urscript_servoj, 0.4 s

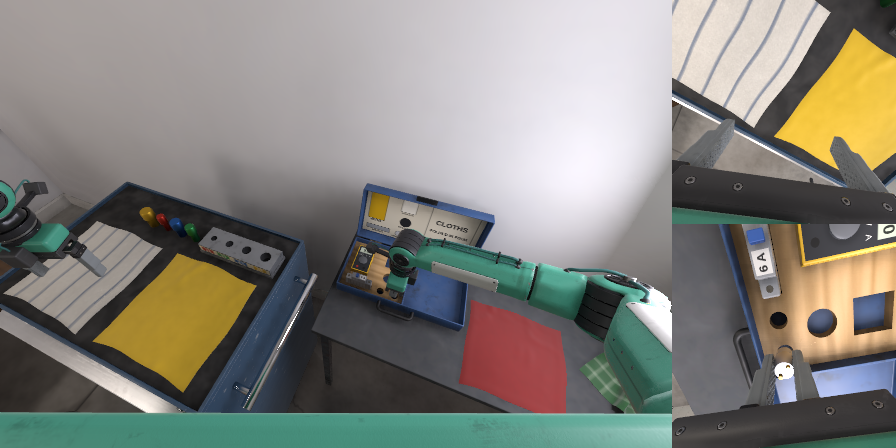R joints 49 35 -82 90 55 -75 -10, 536 -169 62, 1 0 -100, 93 -37 1, 19. L joints -13 87 5 110 84 -84 20, 441 545 321, 0 0 -100, 0 -100 0, 110. Torso joints 840. Base. Head 0 49. Camera 133 3 827, 65 0 -76, 0 -100 0
servoj([0.8533, 0.6055, -1.4272, 1.5765, 0.9653, -1.3054, -0.1788]) # right
rq_move(210) # right
servoj([-0.2190, 1.5104, 0.0837, 1.9213, 1.4678, -1.4634, 0.3477]) # left
rq_move(0) # left
set_torso([0.840])
set_base([0.000, 0.000, 0.0000])
set_head([0.0016, 0.8601])

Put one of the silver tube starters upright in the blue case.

servoj([0.8499, 0.6066, -1.4278, 1.5745, 0.9612, -1.2996, -0.1803]) # right
rq_move(255) # right
servoj([-0.2183, 1.5107, 0.0821, 1.9200, 1.4686, -1.4626, 0.3464]) # left
set_base([0.000, 0.000, -0.0001])
set_head([0.0038, 0.8587])
